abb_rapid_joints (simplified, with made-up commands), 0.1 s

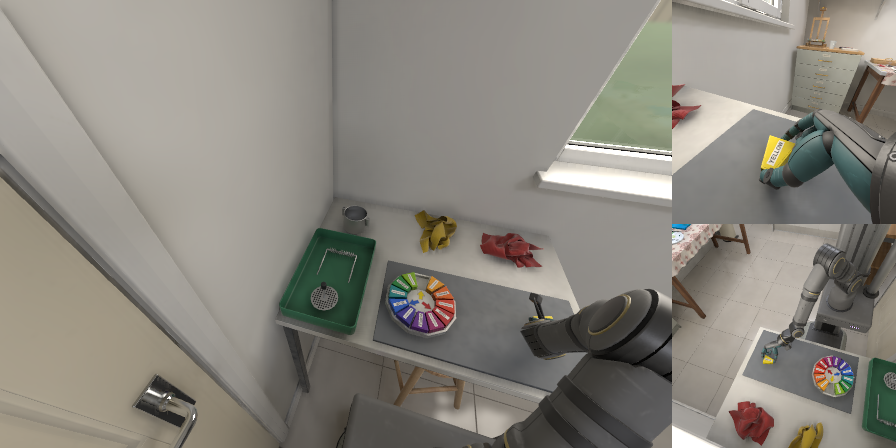R joints 34 36 5 120 31 -32 36, 490 -266 34, 65 2 -76, 3 -100 0, 30, tips 13 9 105, 12 66 105, 5 37 58. Torso joints 508. Base. Camera 18 182 705, 70 21 -69, 29 -96 0
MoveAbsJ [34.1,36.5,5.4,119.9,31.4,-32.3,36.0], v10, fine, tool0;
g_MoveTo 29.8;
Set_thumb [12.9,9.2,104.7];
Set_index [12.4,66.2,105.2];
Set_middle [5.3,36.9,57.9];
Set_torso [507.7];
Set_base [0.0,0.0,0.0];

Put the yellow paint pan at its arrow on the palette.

MoveAbsJ [33.5,33.2,4.8,120.9,33.3,-30.1,34.4], v150, fine, tool0;
g_MoveTo 15.2;
Set_thumb [13.0,24.7,102.7];
Set_index [13.9,50.5,102.4];
Set_middle [5.3,36.9,54.9];
Set_base [0.0,0.1,0.0];
